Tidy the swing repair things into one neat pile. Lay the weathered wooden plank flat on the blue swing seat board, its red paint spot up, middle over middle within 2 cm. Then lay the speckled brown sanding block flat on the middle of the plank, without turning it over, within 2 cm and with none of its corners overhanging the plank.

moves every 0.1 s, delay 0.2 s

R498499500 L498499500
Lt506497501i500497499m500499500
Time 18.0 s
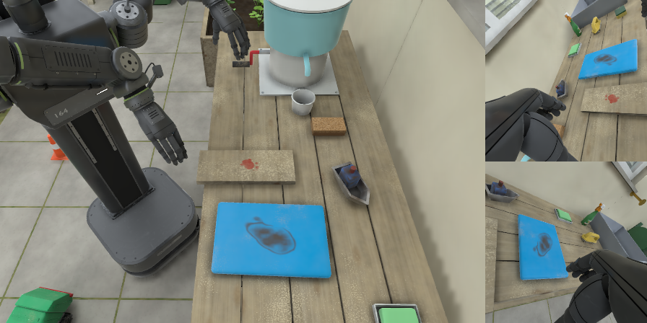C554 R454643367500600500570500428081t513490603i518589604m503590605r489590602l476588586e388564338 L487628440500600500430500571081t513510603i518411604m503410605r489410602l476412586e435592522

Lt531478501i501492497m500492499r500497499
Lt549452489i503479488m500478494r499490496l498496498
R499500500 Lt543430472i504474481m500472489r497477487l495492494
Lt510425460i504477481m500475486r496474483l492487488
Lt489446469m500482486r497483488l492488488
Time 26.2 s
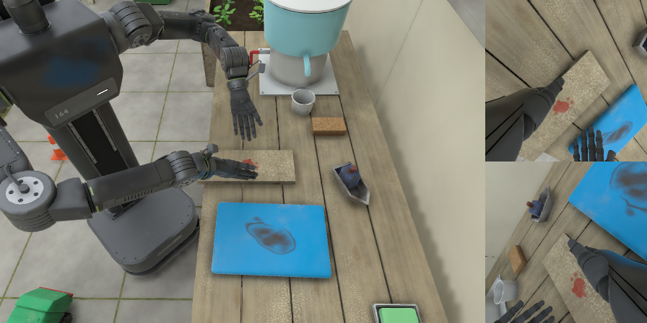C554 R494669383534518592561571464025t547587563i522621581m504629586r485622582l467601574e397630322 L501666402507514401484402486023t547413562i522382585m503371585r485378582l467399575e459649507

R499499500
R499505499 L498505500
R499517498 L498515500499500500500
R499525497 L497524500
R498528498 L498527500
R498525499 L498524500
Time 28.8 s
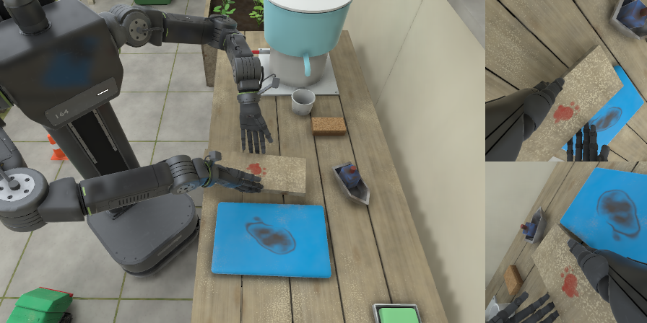C554 R499665369545521587555570455026t547587563i522621581m504631583r485624579l466605569e396625319 L507662380496518402483403483026t547413562i522379579m503368582r485376579l467399574e479646488

R513499452502510499500m500495506r500492509 L514497435499512500500m500511511l500498498e516505428
R513499452502510499500m500494507r500492510l500497503 L514497435499511499500m500512511r500509509l500498498e515496430
R513499453502510499500r500491510l500497504 L514498435498511499500m501511511r501508508e514486433
R513502456503510499500m500493508r500491510 L513501439498510499500r501508508e509487435
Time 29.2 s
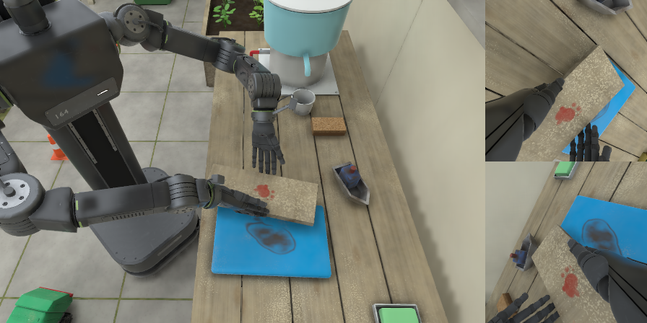C554 R504665352555520581550570449027t547587563i522621581m504632582r485625578l467605567e394627318 L513662361483520403481403483025t547413562i522380582m503370585r484379582l467397572e486652465

R512506460503508499500r500490511l499497505 L511505444498508500500r501507507e503489439
R509511470503506499500m500492509r500490511 L508510455498506500500m501511511l500501501
R506516482m500492509r500489511l500496505 L503515467r501507507
R503515493m500491509r500489511 L499514480
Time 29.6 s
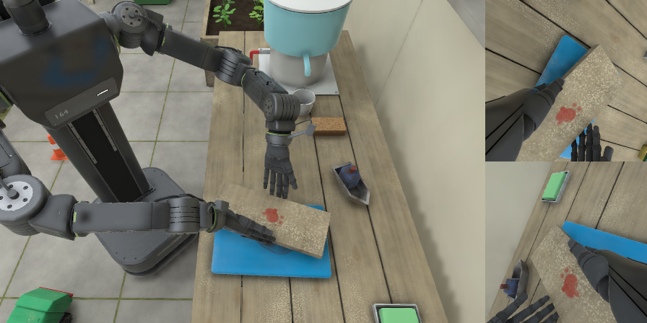C554 R508666337563521575544570443026t547587563i522621581m504631583r485624578l467605568e395629320 L517663345473522406478404484025t547413562i522380582m503371585r485379583l467395570e489648446

Rr500489511l500496505 L497509488m500512511
Rm500492508l500495505 Lr500507507
Rm499492508
Rm499492508r500490510l500497504
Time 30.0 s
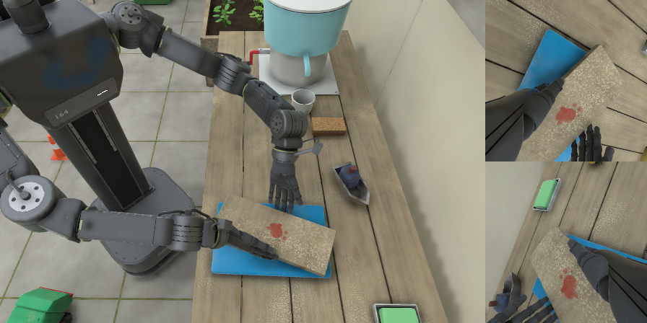C554 R510671329567521572541570441025t547587563i522621581m504629585r485622581l466604570e397633323 L520668336470523408477404483025t547413562i522380582m504370585r485379582l467396571e489647438

Rr500490510
Rl501497504 Lm500512512
R500498509l501498503
R500500509 L495500495
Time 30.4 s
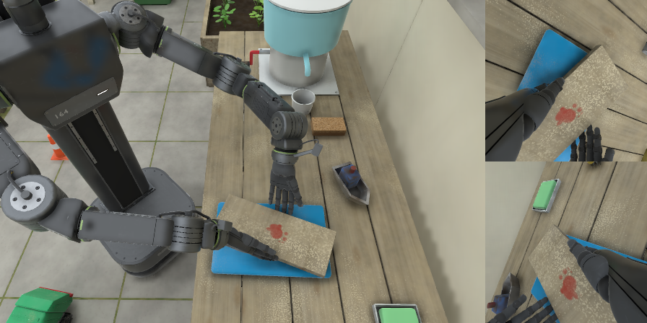C554 R510672328567521571541570441025t547587563i522621581m504628586r485622582l466603571e397633323 L520669336470524408477404483025t547413562i522380582m504371585r485379582l467396571e488648437

R499505509l501498502 L495504495m500513512
R499508509 L495508495
R499509509m499493508 L495509495
R499506506 L495507497m500513512
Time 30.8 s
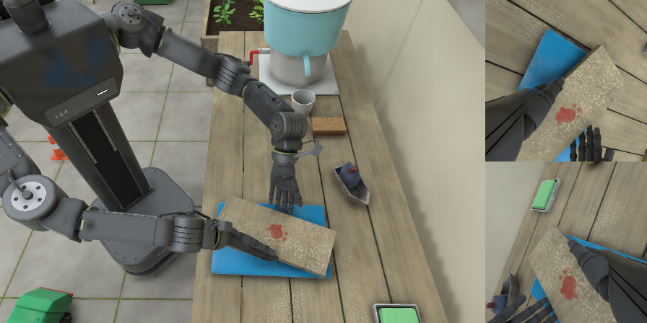C554 R510673328567521571541570441025t547587563i522621581m504628586r485622582l466603572e397634323 L520669336470524408476404483025t547413562i522380582m504370585r485378582l467396571e488648437

R497502501m499494507 L497503502r500507507
R495499496 L499500507
R492497491 L502498511r500506506
R491490489r501492507l500500499 L503490513m500511510
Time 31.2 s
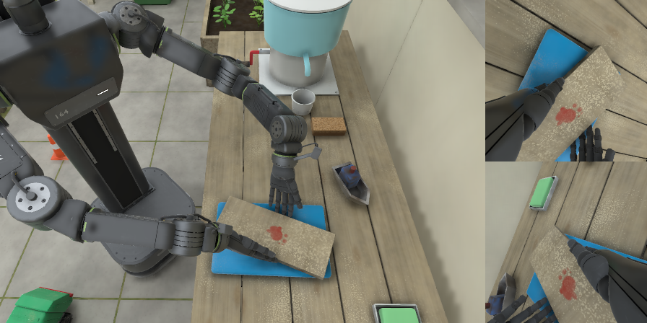C554 R510676328567521571541570441024t547587563i522621581m504627588r485620583l467602574e397636324 L520672337470524408476404483024t547413562i522380582m504371586r485379583l467396571e488649438

R492478489r501495504l500502497 L503478513m500510508r501503503
R489468492m501502498r501498501 L505468517502498499500m500506504r500495496e509483512
R482461495m501504495r500504496 L509463524508495497500m500496497r500494494e515469517
R472462500501500499500m501505495r500507494l499503497 L512467533514492495500m500490492e517461522
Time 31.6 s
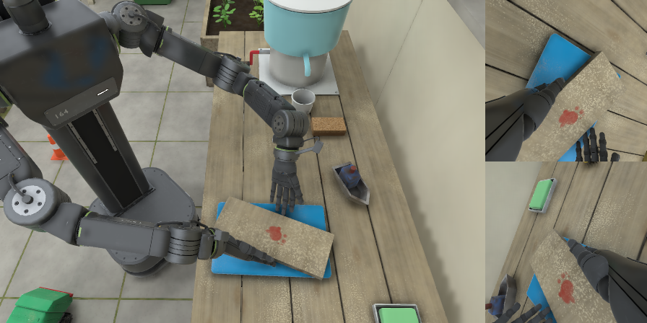C554 R508673325566519572542571443022t547587563i522621581m503622593r486613591l467599576e396636323 L522670340470521407478404486019t547413562i522380582m504383596r485385589l467396571e488649441

R463466504501501499500r499508493 L515476540518490493500m500490491r500498497e516458525
R456471508502502500500m500503496r500505495 L517487545520489493500m500492492e512461525
R452477511502503500500l500502498 L519496548520489493500e509465524
R450481513503503500500m500500499l500502498e456467475 L520502549521489493500e506467522
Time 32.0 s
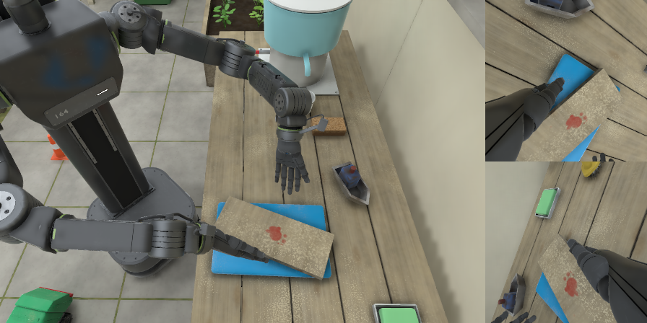C554 R502662324567518572542571443024t547587563i522621581m504627588r485619585l467602574e387628314 L526660349477533408475407473022t547413562i522380582m504376591r486381586l467396571e493639448

R449485515503503500500m500499500r500501499e457468479 L521506550521489492500e505468519
R448487515503503500500m500499500l499501498 L522508550521488492500e503471517
R448488516503503500500m500503496 L522509551521488492500e502471515
R448488516503503500500m500505494 L523509551521488492500e501472512
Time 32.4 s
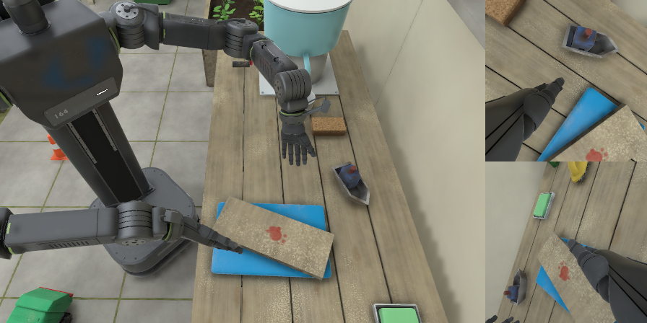C554 R488655327570517570540572443023t547587563i522621581m504625590r486621582l467604571e373618305 L533661364492554416472418450024t547413562i522380582m504372586r486381585l467396571e495628456

R448488516503503500500l500501499 L523510553521488492500e501472510
R448489516503504501500l500501499 L524511553521488493500e501476507
R449489516503504500500 L524511554521488493500
R450489515503503500500m500499500l500501498 L525512555521488492500e499477501
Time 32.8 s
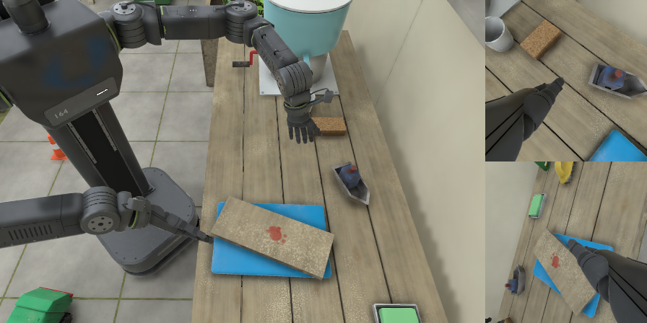C554 R472652332573515567537574444024t547587563i522621581m504626589r485622582l466603572e359611301 L541665381507571430473434430024t547413562i522380582m504372586r486381585l467396571e496619462

R451489515502502500500m500503497 L526512556521489492500e499476500
R460491512502502500500 L526512556521489492500e500478495
R474494509501501500500l500501499 L527513557521488492500e500484493
Rm500500499l500501499 L528515558521488492500e501490490
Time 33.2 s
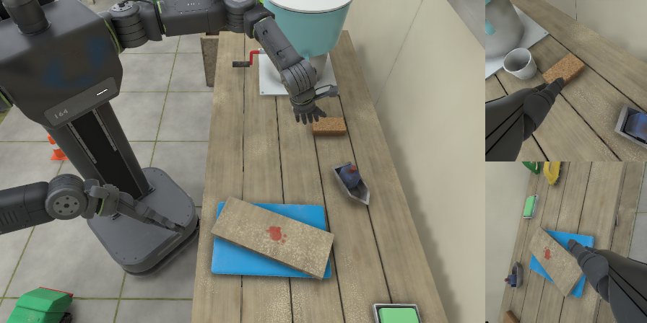C554 R456648336575513564535575444023t547587563i522621581m504625591r485622582l466603572e345612300 L549669399521584450479454414024t547413562i522380582m504372586r486381585l467396571e496611464

R495499502m500500499 L529517558521488492500e502496487
Rl500501498 L529519553519490493500
Rm500499500 L526523545517491494500
Rm500503496 L520521533512494495500
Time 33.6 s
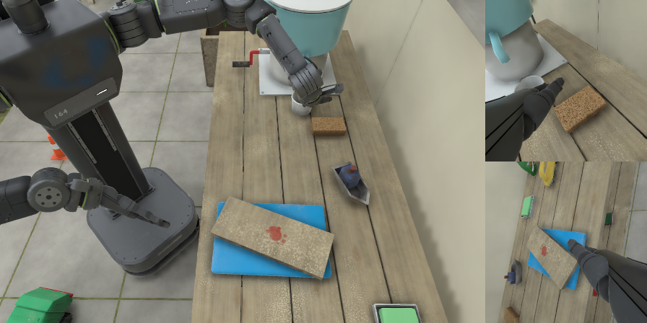C554 R450647338576512564534576444024t547587563i522621581m504626589r485622582l466604571e339613300 L559674417533590472487475404024t547413562i522380582m504372586r486381585l467396571e495607462

Rl500501499 L512515519
hold
hold
Rl499501498
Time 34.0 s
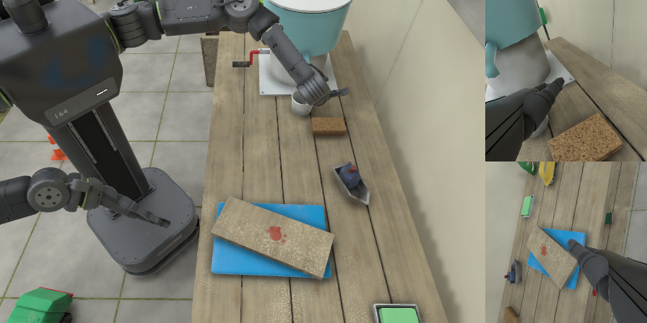C554 R450647338576512564534576445023t547587563i522621581m504625590r485622582l467603572e339612300 L567681430540591489494490401024t547413562i522380582m504372586r486381585l467396571e496610458

hold
Rl500501499
Rl500501499
hold
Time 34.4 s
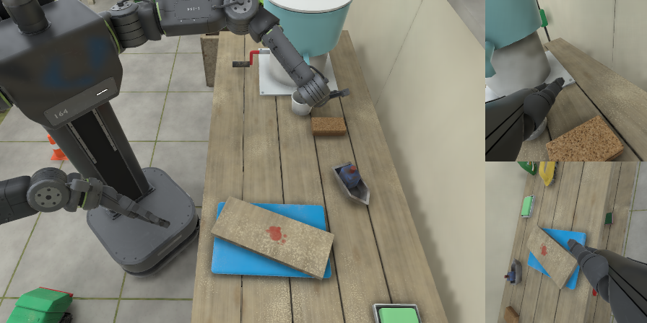C554 R450647338576512564534576445024t547587563i522621581m504626589r485622582l466603572e339612300 L567682431540591490494491401024t547413562i522380582m504372586r486381585l467396571e496611458

R498499501l500501499
Rm500499500
Rm500503496
hold
hold
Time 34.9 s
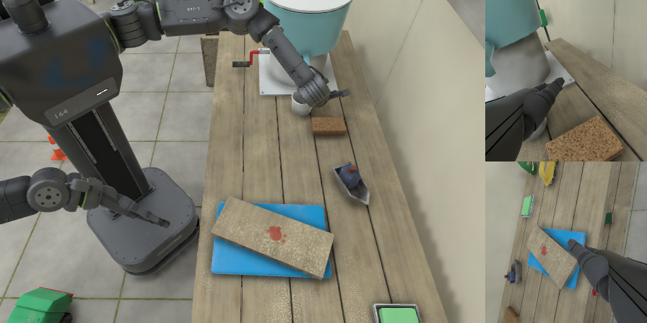C554 R450647338576512564534576445024t547587563i522621581m504626590r485622582l466605570e339612300 L567682431540591490494491401024t547413562i522380582m504372586r486381585l467396571e496611458

Lt503502501i500501501
Lt516516510i499508508m500505505r500499498l500501501
Rm500499500 Lt518540525i497514514m500514512r501504504l502503504
Rm500502497 Lt500564537i496526519m500528516r503516512l504506507
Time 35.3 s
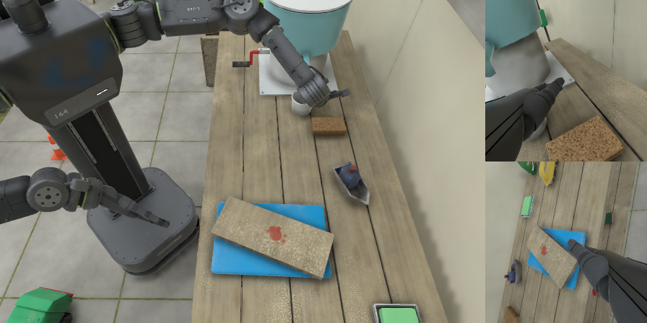C554 R450647338576512564534576445024t547587563i522621581m504626589r485622582l466605570e339612300 L567682431540591490494491401024t547413563i522380582m504372586r486381585l467396571e496611458

Lt464577534i497521514m499528514r503522514l507511511
Lt454562519i498517509m500524508r503522510l508512511
Lt464536505m500513503
Lt483518497l503505504
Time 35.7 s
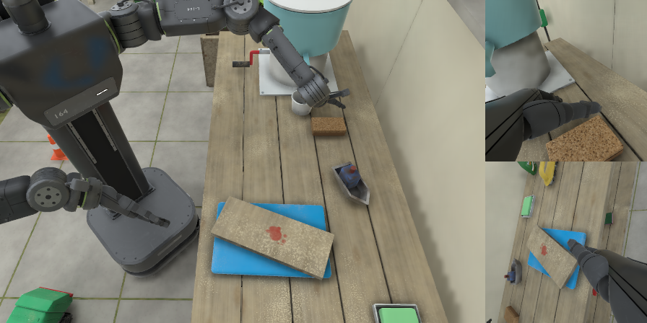C554 R450647338576512564534576445023t547587563i522621581m504625590r485622582l466605570e339612300 L567682431540591490494491401058t554472599i519404601m504397602r488396598l471402578e496611458

Lt490507498
L501506501501499500500t494496500i500505501m500506500r500505500l501504503
L506518501i500505501r500506500
L510528501501499500500i500504500m500505500r500505500
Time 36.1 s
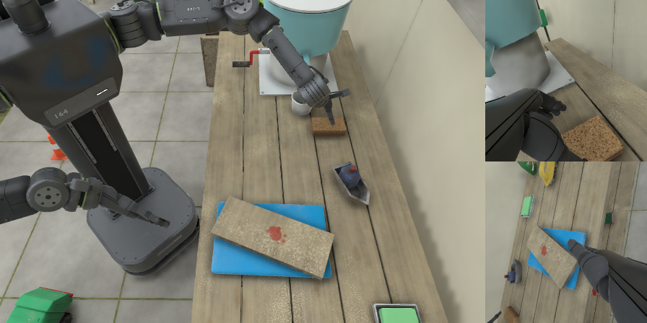C554 R450647338576512564534576445024t547587563i522621581m504626590r485622582l466605570e339612300 L567682431540591490494491401081t517509604i518412605m504410605r490410602l476412585e496611458

L512531501i500500499m500504500r500504500l500503502
L510527501i500498499
L507520501i500497498l500502501
L503513501t499495500i500502498m500507500r500506500l501505502
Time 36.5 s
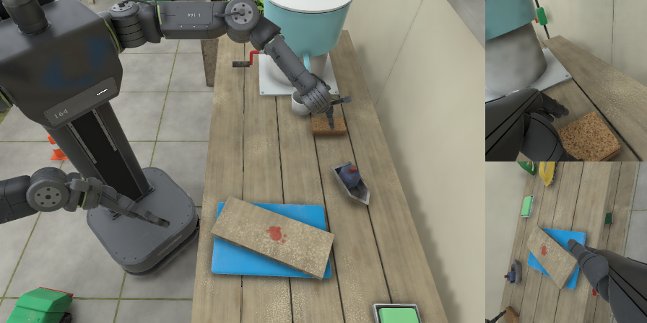C554 R450647338576512564534576445024t547587563i522621581m504626590r485622582l466605570e339612300 L570689431540591491496492400072t513503605i517421607m504416605r490416602l476416588e497616453

L501507500t500489500i500503498m500512500r500512500l501510503
Lt500488500i500492498m500512500r500512500l500511502
L500501500t500496500m500512500r500512500l499508501
Lt499496500i500502500m500501500r499500500l500498499
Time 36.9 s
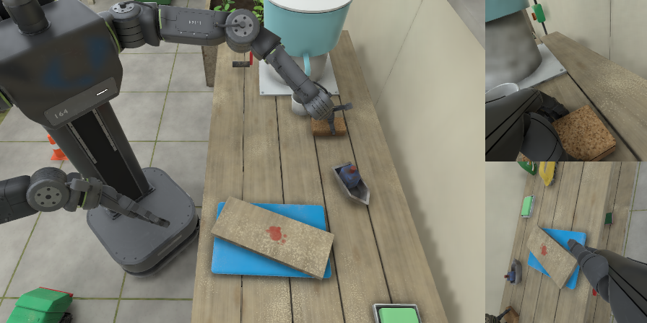C554 R450647338576512564534576445024t547587563i522621581m504626590r485622582l466605570e339612300 L572695431540591491496492400062t513499605i517424606m504424605r490423602l477423591e497620449

L500501500t499486500i500514500m500501499r500501500l500497499
L499497500t500476499i500517500m500502499r500501500l500499500
L499489501t500476498i500511499m500505499
L498476499t499477498i500510500m500508500l500502501
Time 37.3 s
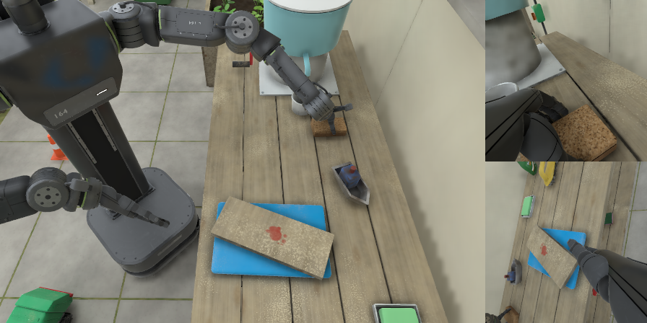C554 R450647338576512564534576445024t547587563i522621581m504626590r485622582l466605570e339612300 L572695431540591491495492400060t514498604i517423606m504427605r489428602l477426591e497621448

L497461496500501500500e501475509
L491453485500503500500m500509499
L483454470500505500500l500499500
R498500500 L475464456500507500500e499476494
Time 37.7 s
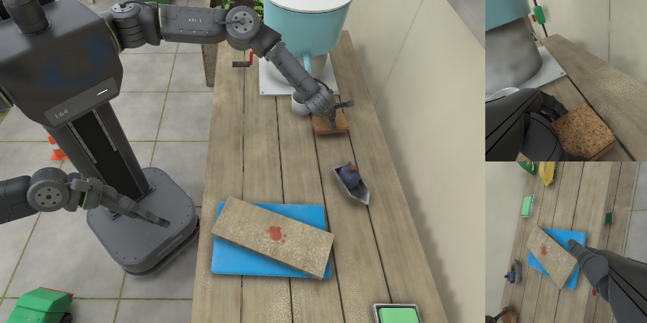C554 R450647338576512564534576445024t547587563i522621581m504626590r485622582l466605570e339612300 L572690431540591491495492400057t514495605i517425605m503426605r489427602l477428592e497617451

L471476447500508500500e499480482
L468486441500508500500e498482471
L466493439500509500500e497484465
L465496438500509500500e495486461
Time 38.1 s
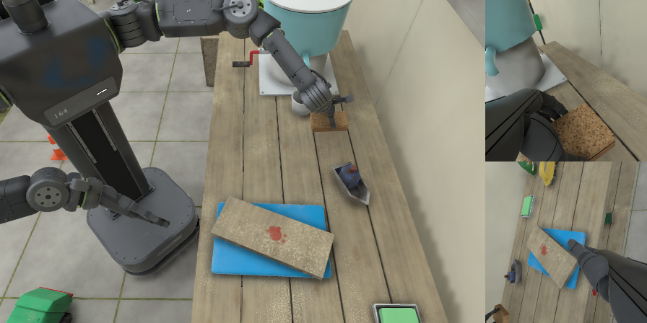C554 R450647338576512564534576445024t547587563i522621581m504626590r485622582l466605570e339612300 L566678419540591488489492401057t514495605i517425606m503426605r489427602l477427592e497609450

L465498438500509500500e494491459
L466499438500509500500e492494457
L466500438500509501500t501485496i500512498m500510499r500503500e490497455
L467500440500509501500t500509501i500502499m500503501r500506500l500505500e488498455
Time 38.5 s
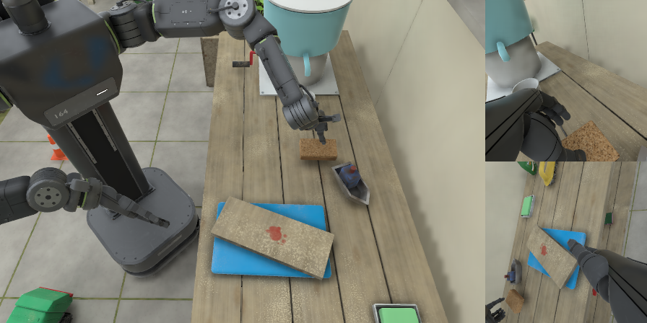C554 R450647338576512564534576445024t547587563i522621581m504626590r485622582l466605570e339612300 L557676402539591485481493402043t513486605i517430606m503430605r489428602l477427592e495604440

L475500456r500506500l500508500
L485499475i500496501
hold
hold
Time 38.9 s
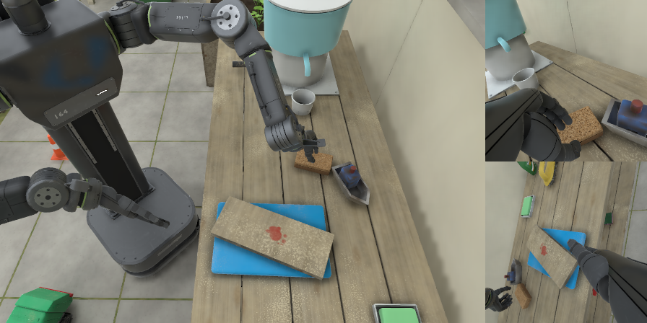C554 R450647338576512564534576445024t547587563i522621581m504626590r485622582l466605570e339613300 L546676381537591482471493405028t513479603i517438605m503438605r490435602l477432592e492603426

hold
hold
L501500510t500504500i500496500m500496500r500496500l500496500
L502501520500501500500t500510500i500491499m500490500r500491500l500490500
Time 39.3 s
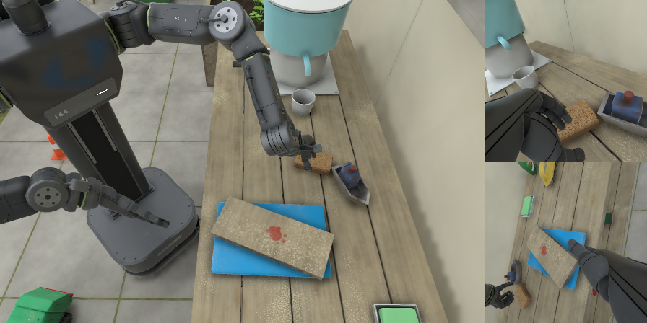C554 R450647338576512564534576445024t547587563i522621581m504626590r485622582l466605570e338613300 L545676378536591481470493405035t513484604i517437606m503437605r490436602l477435592e492603425

L504502530501502499500t500515500i500486500m500485500r500486500l500486498
L505503533t500518500i500483500m500483500r500483500l500486496
L505506534501502499500t500515500i500489501m500486500l500490496
L505509532i500493500r500491500l500494497
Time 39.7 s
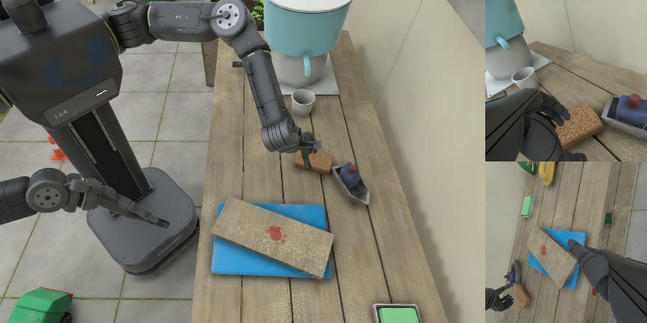C554 R450647338576512564534576445024t547587563i522621581m504626590r485622582l466605570e338613300 L545677382536591481469493405052t513493604i517428605m503428605r490428602l477425592e493602429

L504512527501502500500i500497500
L502514521
L501511513e501503504
hold
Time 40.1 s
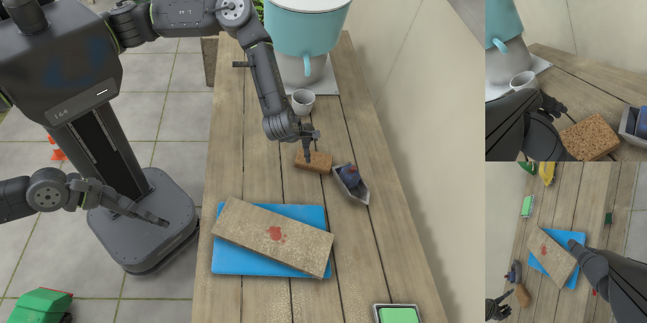C554 R450647338576512564534576445024t547587563i522621581m504626590r485622582l466605570e339613300 L547679392537591481467494406080t513508604i517415606m503415605r490414603l477416588e495602437

hold
hold
L499499501
hold
